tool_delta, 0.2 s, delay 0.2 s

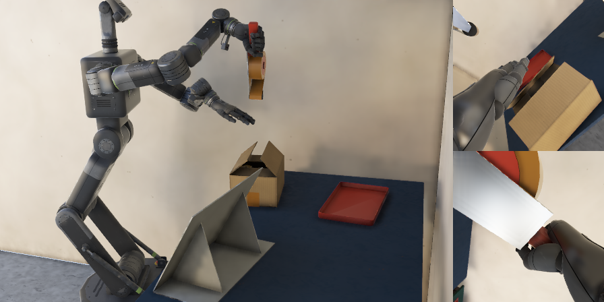R 105 237 1933, 15 46 -88, 98 3 18, 0, tips 38 65 102, 21 41 66, 5 40 65, -10 36 62, -23 34 59. L -3 572 2092, 21 97 -13, -82 24 52, 30, tips 55 -104 74, 26 -143 97, 4 -153 102, -17 -144 98, -40 -121 88. Base. Camera 1592, -1 30 95, 100 4 0

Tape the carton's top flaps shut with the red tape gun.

R500500499500502500500t496508496i501503486m501506492r499506489l500505485 L500500500500500500499t500500501i501501501m500500500r500500500l500499497 B482498536
